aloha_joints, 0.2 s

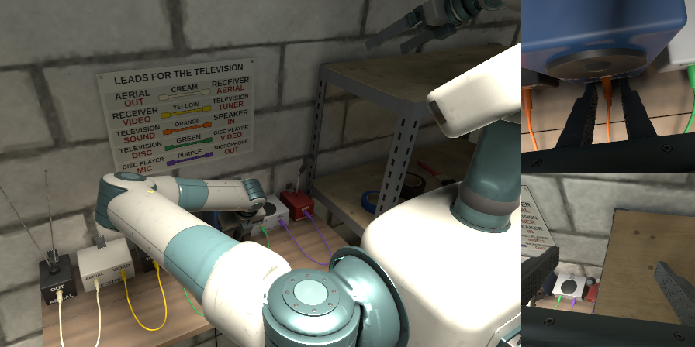R joints 3 126 33 120 105 -53 -127, 551 -331 621, 79 14 -59, 7 -99 -14, 128. L joints 86 21 -111 101 -126 68 92, 665 59 43, 42 0 -91, -1 -100 -1, 29. Torso joints 810. Base. Camera -127 425 817, 74 -43 -52, -48 -87 3
[1.499, 0.369, -1.934, 1.769, -2.195, 1.186, 1.607, 0.23, 0.049, 2.194, 0.569, 2.096, 1.835, -0.925, -2.225, 1.00, 0.810, 0.000, 0.000, 0.000]

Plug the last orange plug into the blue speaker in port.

[1.501, 0.371, -1.934, 1.772, -2.194, 1.188, 1.608, 0.23, 0.048, 2.194, 0.569, 2.096, 1.835, -0.924, -2.225, 1.00, 0.810, 0.000, 0.000, 0.000]
